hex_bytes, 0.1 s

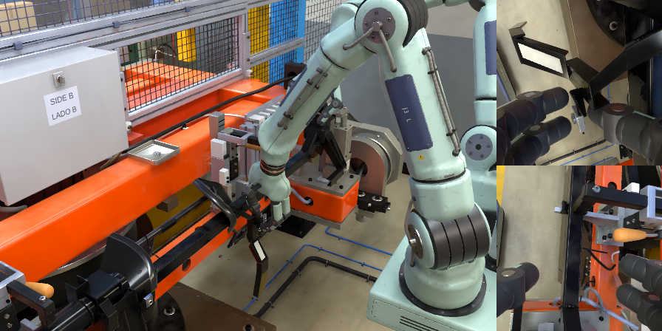R 170 498 1359, -39 91 -16, -81 -26 52, 75, tips 0 -50 176, 15 48 178, -15 48 178. L 35 692 1094, -11 95 28, -73 -27 63, 16, tips 0 19 176, 15 -19 178, -15 -19 178. Camera 1651, 0 44 90, 100 0 0

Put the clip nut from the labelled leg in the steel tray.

80080080080080080082580080080080080080080080080080B7F780D800800800EF98007DE7E98008087F38008087EB
